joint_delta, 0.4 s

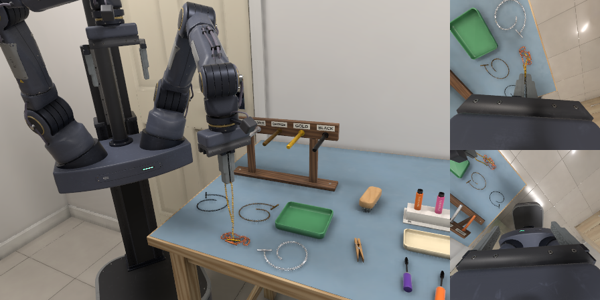R joints -40 26 10 73 -17 97 49, 377 17 397, 0 0 -100, 0 -100 0, 110. L joints -9 45 -6 69 -17 69 21, 584 193 168, 0 0 -100, 17 -99 0, 2. Torso joints 517. Camera 1225 -45 512, -87 32 -37, 38 92 -8

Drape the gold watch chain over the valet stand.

L526435473501517544532498
